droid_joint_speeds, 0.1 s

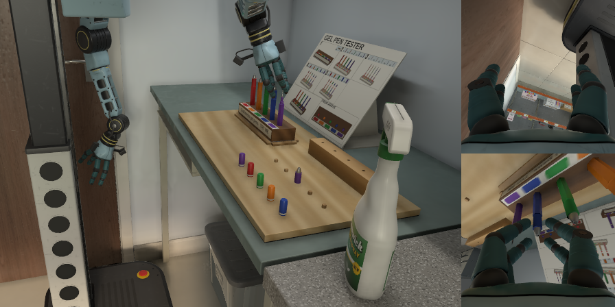R joints 84 42 -106 109 54 -78 16, 501 -185 1059, 37 -21 -91, 51 86 0, 21, tips 18 -18 131, 19 19 131, -19 18 131, -19 -18 131. L joints -12 22 -51 44 -147 49 -46, -20 283 642, -51 8 -86, 27 -93 -25, 112, tips 19 66 131, 19 -66 131, -19 -66 131, -19 66 131. Torso joints 899. Base. Camera 15 -1149 1323, 32 86 -40, 94 -32 5

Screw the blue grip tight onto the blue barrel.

[0.25, 0.46, -0.28, 0.08, 0.36, 1.13, -2.27, 0.81, 0.000, 0.000, 0.000, 0.000, 0.000, 0.000, 0.000, 0.000, 0.000, 0.000, 0.000, 0.000, -0.01, 0.02, 0.00, 0.04, 0.00, 0.02, 0.01, 0.00, 0.000, 0.000, 0.000, 0.000, 0.000, 0.000, 0.000, 0.000, 0.000, 0.000, 0.000, 0.000, -0.003, 0.000, 0.000, 0.00]
